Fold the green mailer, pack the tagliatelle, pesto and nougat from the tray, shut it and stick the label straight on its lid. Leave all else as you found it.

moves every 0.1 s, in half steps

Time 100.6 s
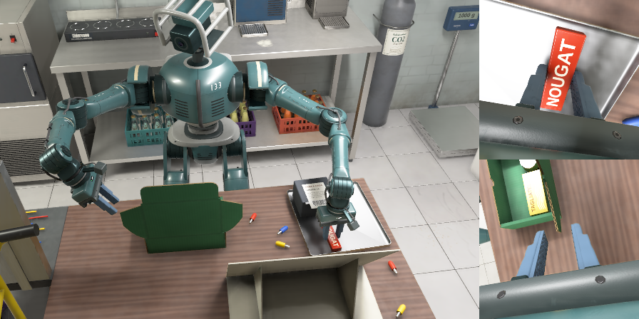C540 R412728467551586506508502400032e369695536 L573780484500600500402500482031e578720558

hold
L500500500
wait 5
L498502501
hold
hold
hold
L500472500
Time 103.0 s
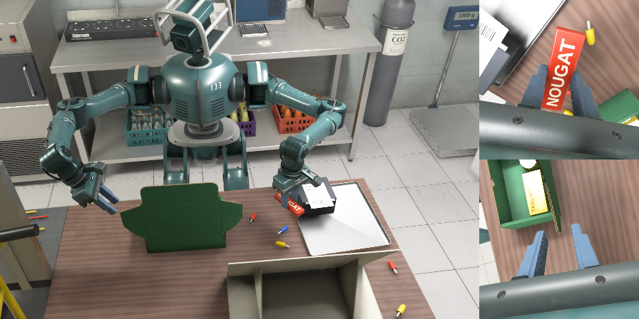C540 R412728467551586506508502400032e369695536 L535751493500600500424500435030e575710554

L387500528500454500500e463488466
L386500526500454500500
L386504523501454502500
L386510520501454502500
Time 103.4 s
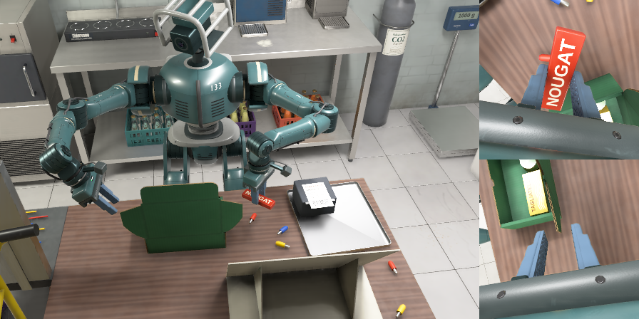C540 R412728467551586506508502400032e369695536 L511751498500600500449500414030e566708547

L386512516500454500500
L384514514500456500500
L386516510498456501500
L388518509498454501500
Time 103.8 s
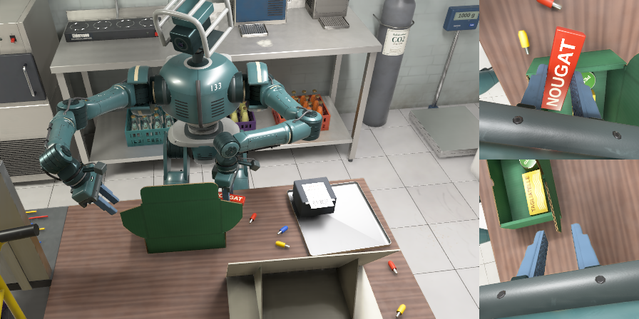C540 R412728467551586506508502400032e369695536 L490754501500600500474500403030e551709538

L389520511500454500500
L403516510500462500500
L424512506498470501500
L458506502498484501500
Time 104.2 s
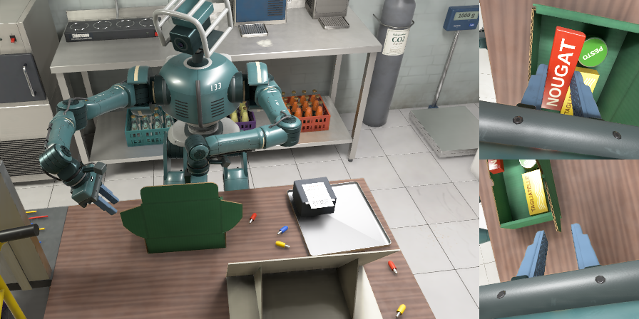C540 R412728467551586506508502400032e369695536 L468757503501600500504500400030e535709532

hold
hold
hold
hold
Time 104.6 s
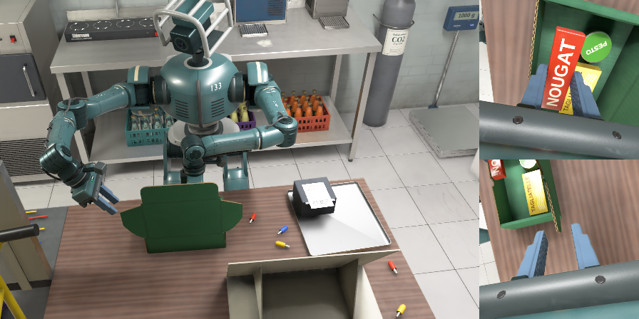C540 R412728467551586506508502400032e369695536 L465758503500600500508500400030e534710532

hold
Re496492501 L503526500
L506558501
R500500500 L506590501
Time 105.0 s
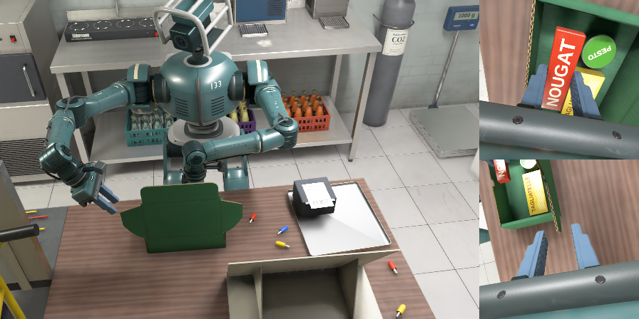C540 R412728467551586506508502400032e368694536 L465766503500600500508500400030e534711532

L503602500
L500580500
L500550500500498500508
L499522498
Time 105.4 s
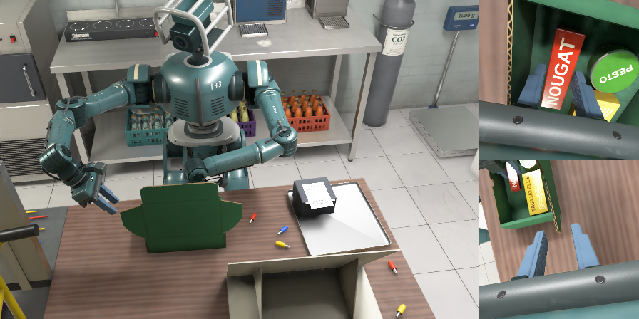C540 R412728467551586506508502400032e368694536 L466781503500600500509500400038e534720532

hold
hold
L501498502
hold
hold
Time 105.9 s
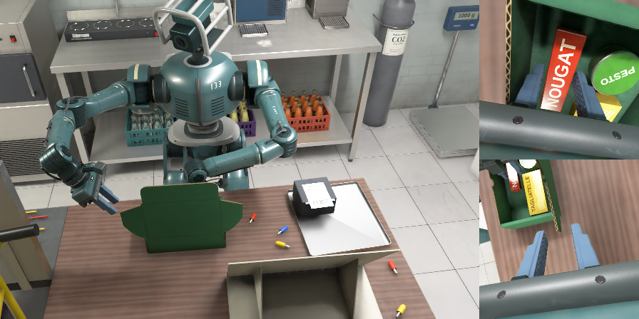C540 R412728467551586506508502400032e368694536 L466781503500600500509500400038e534720533

hold
L500472500
L500440500
L499410498
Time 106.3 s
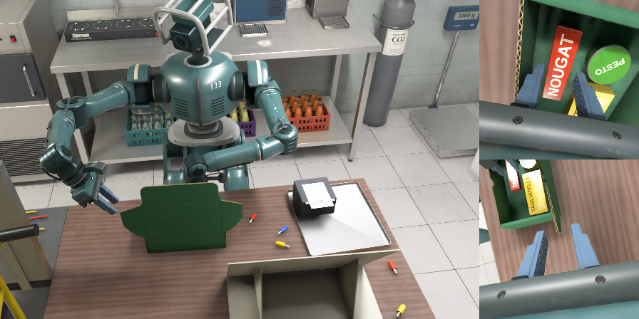C540 R412728467551586506508502400032e368694536 L466775503500600500509500400038e535717532

L502396499500500500497
L513390497
L528390493501500502497
L549400487
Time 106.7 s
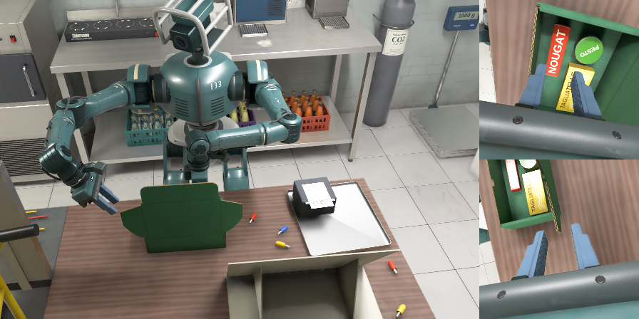C540 R412728467551586506508502400032e368694536 L468753502500600500509500400032e537706533

L565410482501500502500
L578420480502500503500
L581424477e548450526
L578428467502500503500e538446526
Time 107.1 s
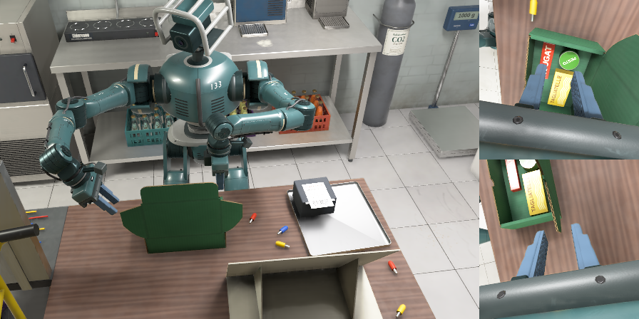C540 R412728467551586506508502400032e368695536 L486733498497600501509501400032e546698537

L571434452501500502497e520448522
L554454427502500503500e485464504
L534474407
L514492408501500502500
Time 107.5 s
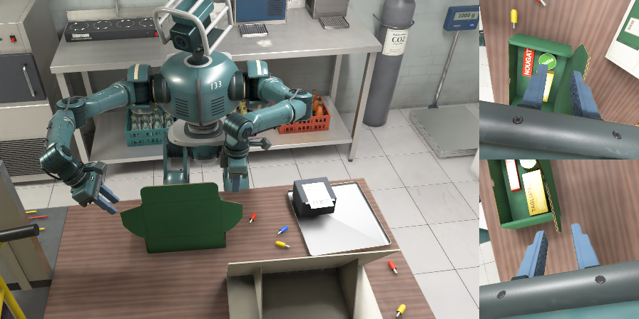C540 R412728467551586506508502400032e368694536 L496724482495600503509503400029e544690538

L505500425
L499502457
hold
hold
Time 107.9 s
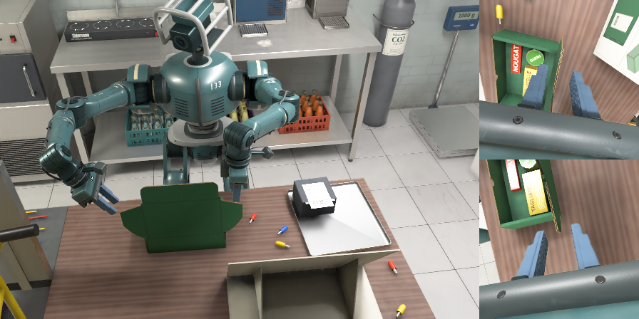C540 R412728467551586506508502400032e368694536 L496724475495600503509504400029e534690536

L500502500498500501500
hold
hold
R506510498500498500500 L497512500
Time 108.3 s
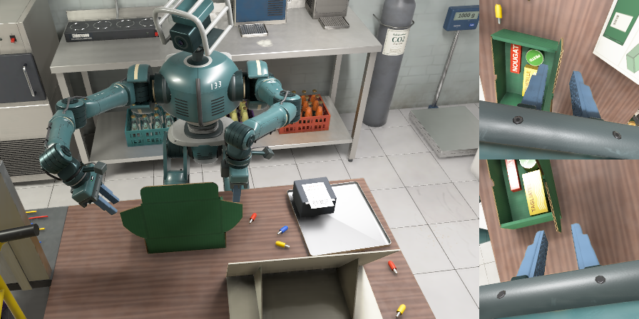C540 R412728467551586506508502400032e368694536 L496724474494600502509503400029e535690536

R513522497503498500495 L497526500502500499495
R520534497 L497540500
R523540500 L497544500
R521538501500500500495 L498540501
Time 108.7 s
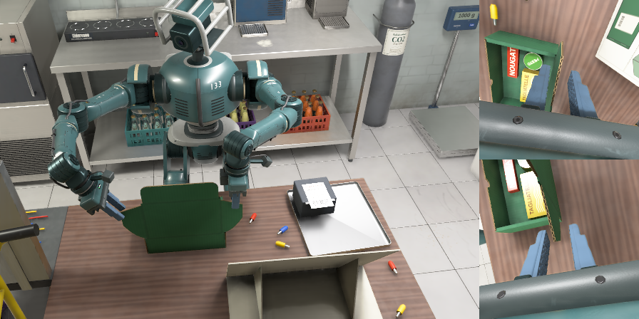C540 R416735467551586508509503400023e369697535 L495732474495600503509504400024e536693535

R517528502 L500532503
R510516503 L498518501
L498506501500500500497
hold
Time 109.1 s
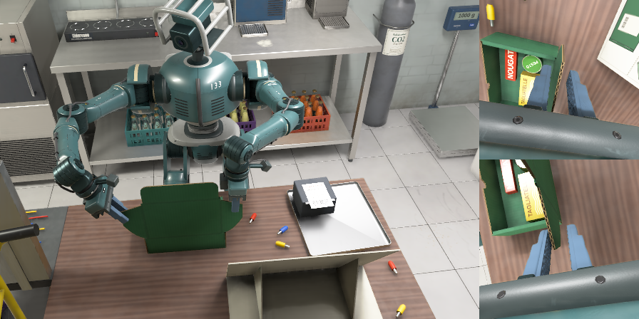C540 R418738467551586507509503400022e369699535 L495736475495600503509504400021e538696535

R500498500500500500495 L500500500500500500495
hold
R500500500500500500495 L500500500500500500495
R500500500
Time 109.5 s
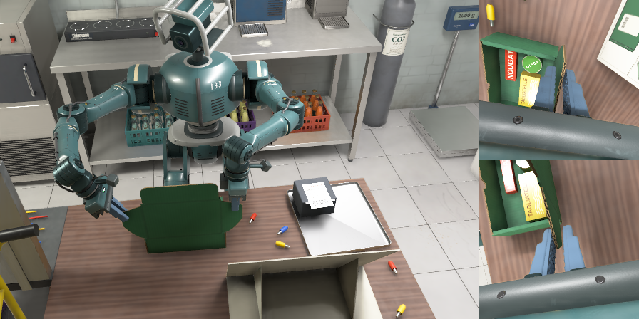C540 R418738467551586507509503400012e369699535 L495736475495600503509504400011e538696535

R500500500500500500497 L500498500500500500497
hold
R500500500500500500497 L500500500500500500497
hold
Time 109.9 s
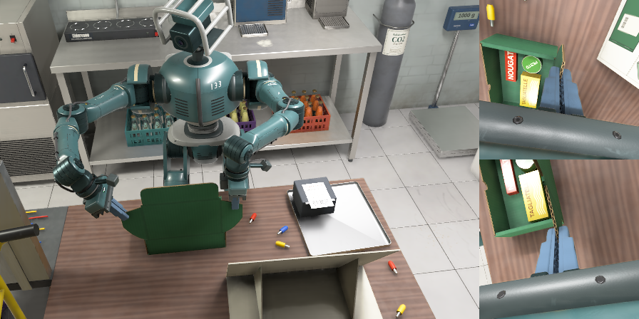C540 R418738467551586508509503400003e369699535 L495735475495600503509503400002e538695535

hold
hold
R499500508496518501497 L499500508496482501497
R499502518493538501500 L498502520493462501500
R501502530490554500500e414488565 L494502528490446500500
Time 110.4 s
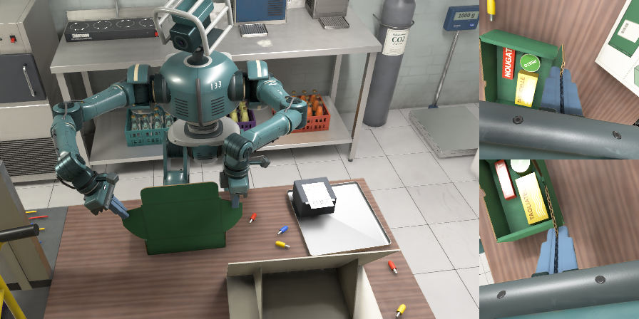C540 R418738469551586499497501400002e362699539 L495735477495600500521501402001e542695536

R502504534489562499504e417484573 L491502530490438500504
R507506538489568496500e429484571 L488504533488432501500
R510508538489570496500 L485506532487428505500
R512510539488568494500 L482508532485430507500
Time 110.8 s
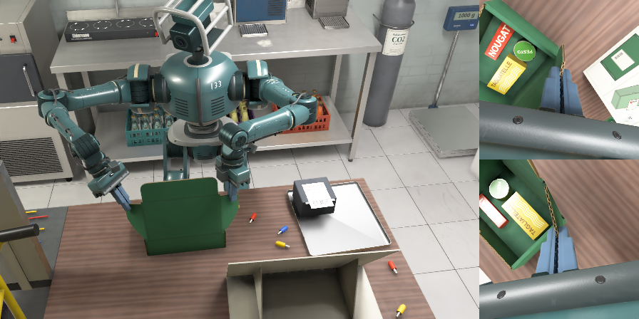C540 R419738476546583468451493413002e347696553 L493736484497599489563493423001e549694539

R516512536487564493500 L482510529483434508500
R517514535488562491500 L481510528482436509500
R520516532490560490500e500502500 L481512525483438511500
R521520530487560487500e508510484 L479514524480438513500e506488508
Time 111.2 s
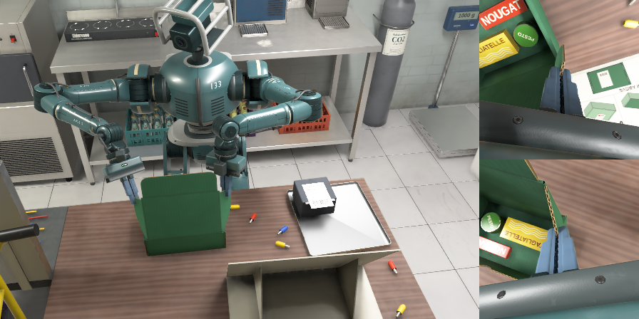C540 R422740484531574440417490445002e343695559 L488738490500597476591490459001e553692541

R521524530483560485500 L477518526475438514500
R523530530478558482500 L477522526469438519500
R523534530473558478500 L477526529466440522500
R519542528466546479500 L482534529459452519500
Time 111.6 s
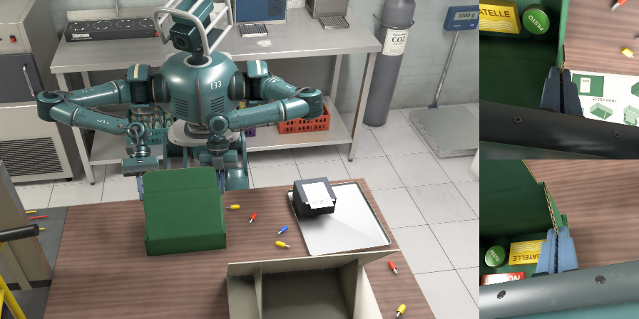C540 R427744490511557418401498486002e348699551 L484742495504589455600497503001e553690542

R509550528458528485500 L488542533450472511500
R500552526457510493500e528568468 L493546531451490503500
R495550519460498501500e516558482 L497542525458504495500
R493538511472496507500 L501530517471508495500
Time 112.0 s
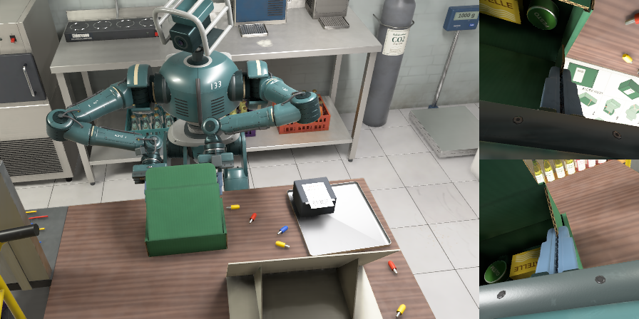C540 R428753496507525403400506494002e354712544 L482751501508569428599503514001e550693540

R495520504 L499514508
hold
hold
L498500501501502502500
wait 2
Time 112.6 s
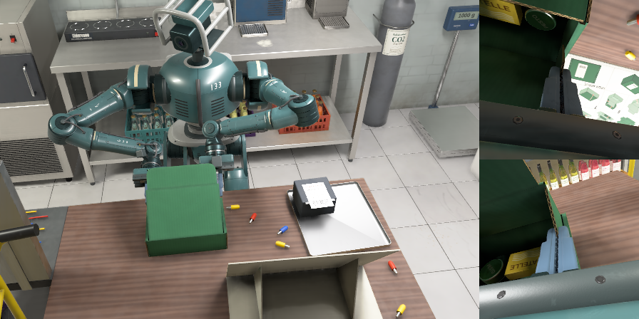C540 R428755497508519402400504492002e354715544 L482752502508564423599502512001e549695539

R498506497 L498500501501502502514
hold
hold
hold
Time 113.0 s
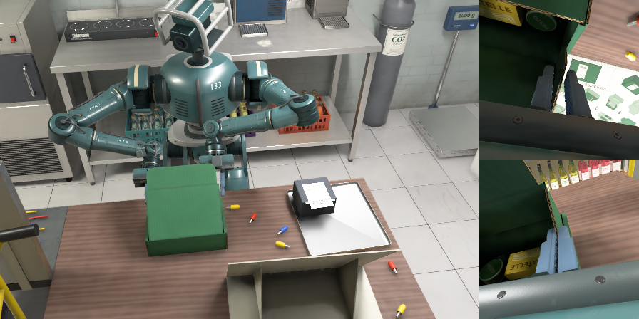C540 R428755497508519402400504492002e354715544 L482752503507564423599503511015e549695539

L500490510
L498474530
L510454545508506494500
L534438550520518484500e548444541
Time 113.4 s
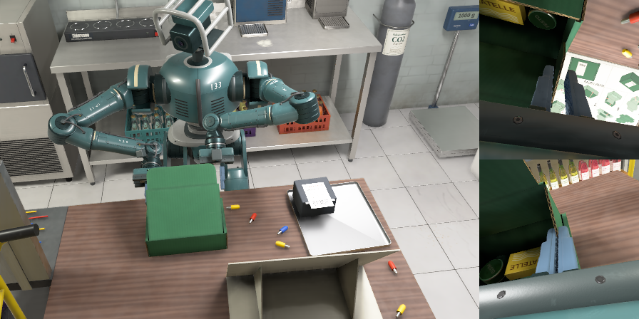C540 R428755497508519402400504492002e354715544 L482747508507565425600501510015e551692541

L548430541530532474540e570440560
L541432526534542468540
L526438510534550468540
L505440496531556471539
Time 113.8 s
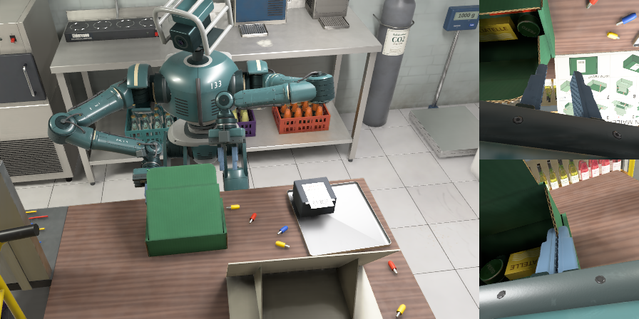C540 R428754497508519402400504492002e354714544 L490735514503578437598484485031e563682552

L486444488525560473500
L469448483522562473500
L451456477519562475500
L428464467515564480500
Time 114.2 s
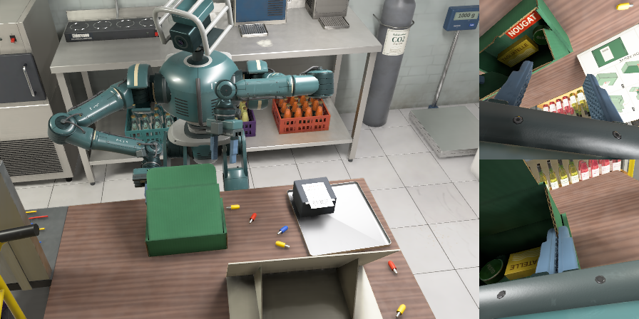C540 R428755497508519402400504492002e354714544 L485722511495589454574472438065e560679552

L409478462510560487500
L398492461505554491500
L392500460502550493500e416504461
L392504460502548496500e413508467
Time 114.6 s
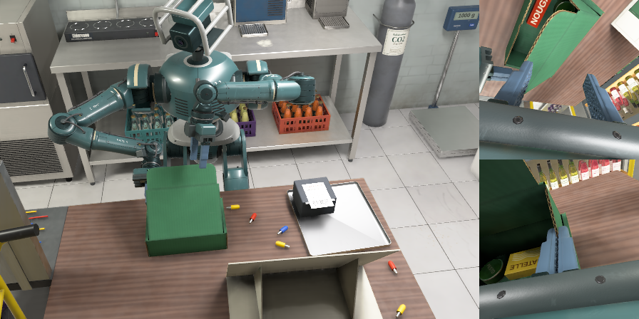C540 R428755497508519402400504492002e354714544 L464719503486592463541472413065e544679543

L402504463500542497500
L417502469500536500500
L444502478500524500500
hold
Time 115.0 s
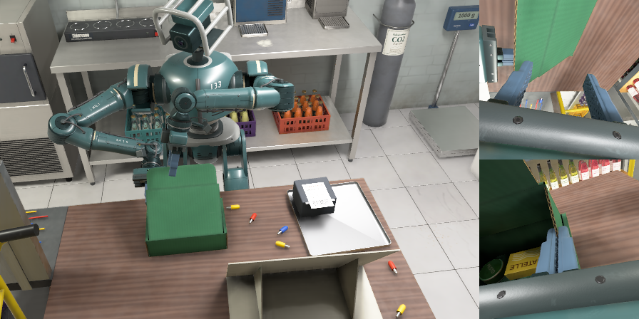C540 R428755497508519402400504492002e354714544 L447720497478593469517473405065e529681538

hold
L502500499498500501500
hold
L500508503
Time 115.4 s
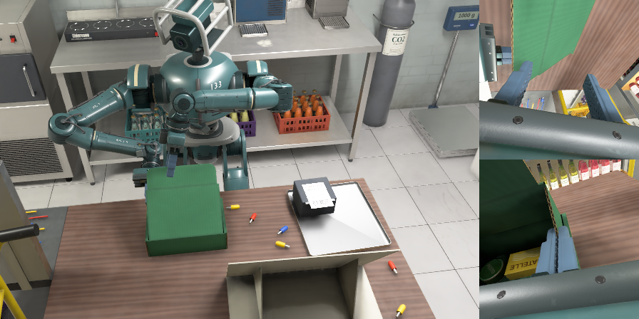C540 R428755497508519402400504492002e354714544 L447720497478592469516472405065e529682538

L499522508500496500500
L500536516
L499544521
L499550521500498500500
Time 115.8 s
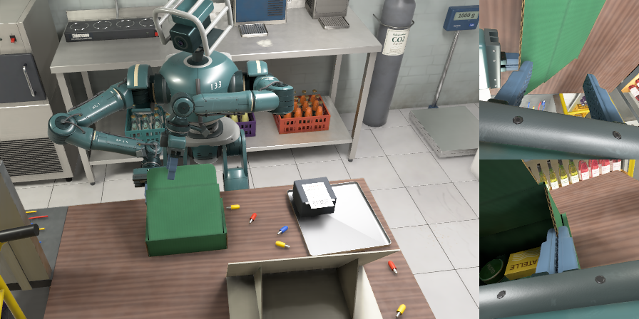C540 R428755497508519402400504492002e354714544 L446726500478592468518472406065e530683537

L500558513
L500562500
L502560486
L502532486
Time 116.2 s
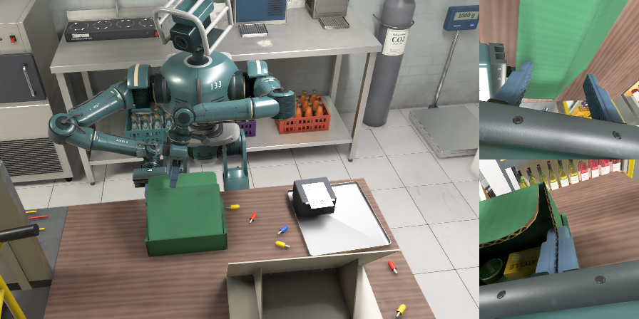C540 R428755497508519402400503493002e354715544 L446736502478593469519473406065e531688536

L499484493
L500462500
L500474500
hold
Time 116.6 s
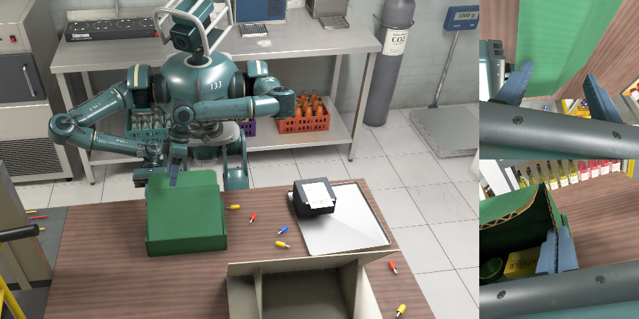C540 R428755497508519402400503493002e354714544 L446733501479592468519472406065e531686536

hold
hold
R497506500504502502514
hold
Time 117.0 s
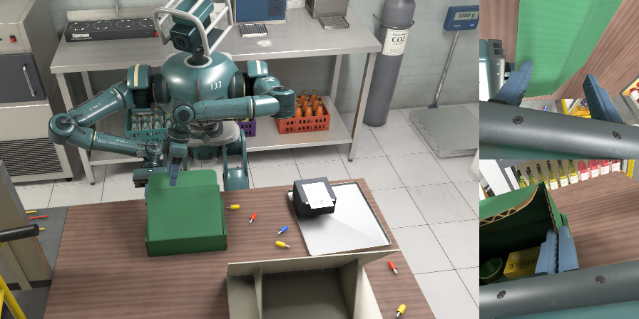C540 R428755497508520402400503493008e354715544 L446732501479592468519472406065e531686536

hold
hold
R500496510492500499500
R499492531475500497500e501542502
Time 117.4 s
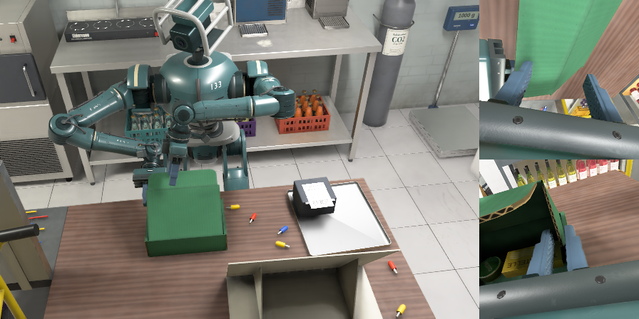C540 R427755498507518402400502493016e354715544 L446732501479592468519472406065e531686536

R497494538472500497500e491566515
R497498522483500498500e484564525
Re481552530
R500500500e482548532
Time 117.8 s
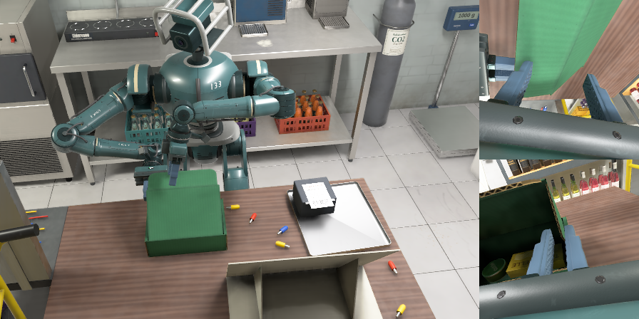C540 R427754503507506400400503493016e352727548 L446732501479592468519472406065e531686536

R500500500e482544532
Re485542532
Re486540531
Re489540531
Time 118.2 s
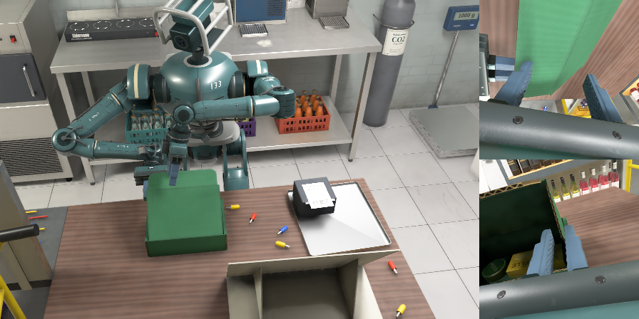C540 R427754502507505400400503493016e349736554 L446732501479592468519472406065e531686536

Re492540532
R497500500497494500540e485530540
R479498499493474498540e442476571
R460494498489450499540
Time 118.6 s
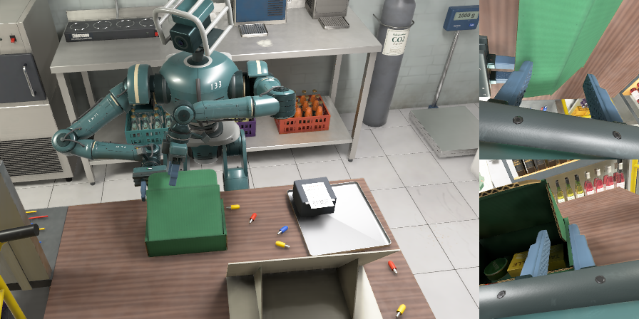C540 R426754502514503401401504486031e343740564 L446733501478592469519472406065e531686536

R457496493495438504540
R465502487507436512540
R477504480516438523540
R487506477520440532540
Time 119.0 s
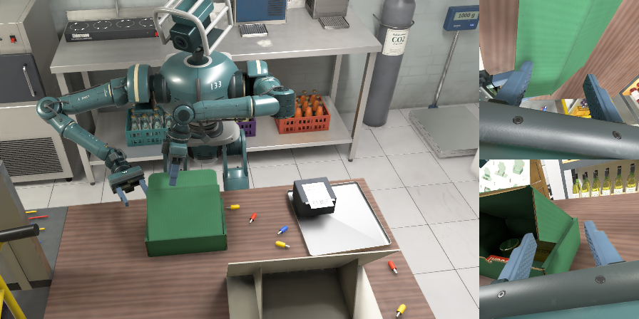C540 R418754500555508417417497445067e330721585 L446732501479592468519472406065e531686536

R496506475524444540533
R500508474523446546500e506496478
R507508477523448548500e513506452
R508512478524450550500
